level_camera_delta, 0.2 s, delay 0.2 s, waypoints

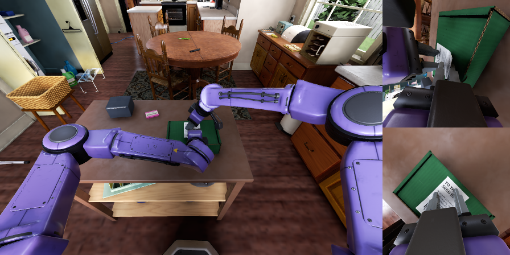R 0 458 460, -36 91 23, 53 0 84, 36. L 9 455 398, -4 53 85, 3 85 -53, 14. Base. Head 2 46. Camera 1350, 0 72 70, 100 0 0

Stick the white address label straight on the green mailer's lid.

R500504500505500500499 L500490470501500501501 B500500500
